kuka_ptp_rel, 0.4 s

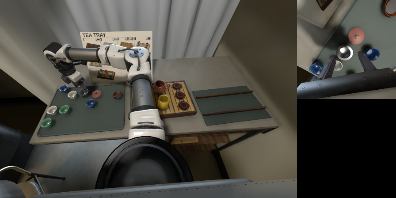R joints 4 94 -94 82 -85 87 -66, 712 354 86, 0 0 -100, -59 -81 0, 67. Torso joints 623. Base. Camera 242 -4 604, 58 -4 -82, -6 -100 0

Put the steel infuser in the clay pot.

PTP_REL {A1 -0.97, A2 -0.54, A3 -0.46, A4 -1.25, A5 -0.39, A6 -0.41, A7 -0.28}
